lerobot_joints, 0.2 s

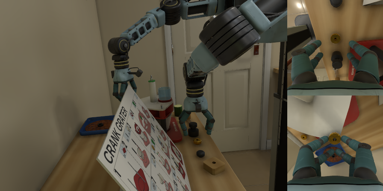R joints 92 4 -125 52 -65 65 161, 577 -68 155, 0 0 -100, 50 87 0, 29, tips 18 -23 131, 19 22 131, -19 7 127, -19 -9 127. L joints 67 27 -110 110 -122 70 86, 317 58 49, 0 0 -100, 99 -11 0, 66, tips 18 41 131, 19 -41 131, -19 -41 131, -19 41 131. Torso joints 810. Base. Camera 481 814 414, 2 -96 -27, -99 0 -10
{"right_j1.pos": 92.2, "right_j2.pos": 4.2, "right_j3.pos": -124.6, "right_j4.pos": 51.5, "right_j5.pos": -65.4, "right_j6.pos": 65.3, "right_j7.pos": 161.0, "right_grip.pos": 26, "right_thumb_x.pos": 18.3, "right_thumb_y.pos": -23.1, "right_thumb_z.pos": 130.8, "right_index_x.pos": 18.6, "right_index_y.pos": 21.8, "right_index_z.pos": 131.0, "right_middle_x.pos": -18.6, "right_middle_y.pos": 7.4, "right_middle_z.pos": 127.0, "right_ring_x.pos": -18.6, "right_ring_y.pos": -9.1, "right_ring_z.pos": 127.0, "left_j1.pos": 66.5, "left_j2.pos": 27.2, "left_j3.pos": -110.3, "left_j4.pos": 109.6, "left_j5.pos": -122.0, "left_j6.pos": 70.3, "left_j7.pos": 85.9, "left_grip.pos": 59, "left_thumb_x.pos": 18.1, "left_thumb_y.pos": 41.0, "left_thumb_z.pos": 131.2, "left_index_x.pos": 18.6, "left_index_y.pos": -41.1, "left_index_z.pos": 131.0, "left_middle_x.pos": -18.6, "left_middle_y.pos": -41.2, "left_middle_z.pos": 131.1, "left_ring_x.pos": -18.6, "left_ring_y.pos": 41.1, "left_ring_z.pos": 130.9, "t1.pos": 810.5, "forward.pos": 0.0, "left.pos": 0.0, "turn_left.pos": 0.0}

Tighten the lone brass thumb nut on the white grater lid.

{"right_j1.pos": 91.9, "right_j2.pos": 4.0, "right_j3.pos": -124.2, "right_j4.pos": 51.1, "right_j5.pos": -65.7, "right_j6.pos": 65.6, "right_j7.pos": 156.9, "right_grip.pos": 34, "right_thumb_x.pos": 18.3, "right_thumb_y.pos": -27.0, "right_thumb_z.pos": 130.8, "right_index_x.pos": 18.6, "right_index_y.pos": 26.3, "right_index_z.pos": 131.0, "right_middle_x.pos": -18.6, "right_middle_y.pos": 22.0, "right_middle_z.pos": 129.5, "right_ring_x.pos": -18.6, "right_ring_y.pos": -21.7, "right_ring_z.pos": 129.5, "left_j1.pos": 66.5, "left_j2.pos": 27.3, "left_j3.pos": -110.3, "left_j4.pos": 109.7, "left_j5.pos": -122.0, "left_j6.pos": 70.3, "left_j7.pos": 86.0, "left_grip.pos": 60, "left_thumb_x.pos": 18.1, "left_thumb_y.pos": 41.5, "left_thumb_z.pos": 131.1, "left_index_x.pos": 18.6, "left_index_y.pos": -42.1, "left_index_z.pos": 131.1, "left_middle_x.pos": -18.6, "left_middle_y.pos": -41.2, "left_middle_z.pos": 131.1, "left_ring_x.pos": -18.6, "left_ring_y.pos": 40.7, "left_ring_z.pos": 130.9, "t1.pos": 810.5, "forward.pos": -0.1, "left.pos": -0.1, "turn_left.pos": 0.0}
